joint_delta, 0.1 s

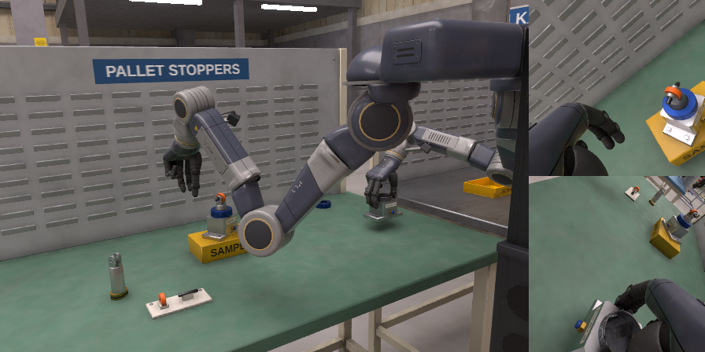R joints 52 53 -68 84 84 -90 -66, 463 -185 82, -1 -1 -100, 0 100 -1, 58, tips 15 10 125, 24 83 125, 6 83 125, -10 42 56, -22 42 51. L joints 45 48 -11 94 30 -107 -18, 497 422 213, 0 0 -100, -100 0 0, 43, tips 15 -19 124, 23 -76 125, 6 -78 125, -10 -40 65, -21 -39 59. Torso joints 631. Base. Camera -445 729 455, 86 -47 -22, -48 -87 -4

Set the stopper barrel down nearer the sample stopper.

R439495494510480540557485t502532494i499483498m499483497r500500501l500500500 L542493512461513525437507t499505500i500497500m501498500r500500501l500500500 B500500500
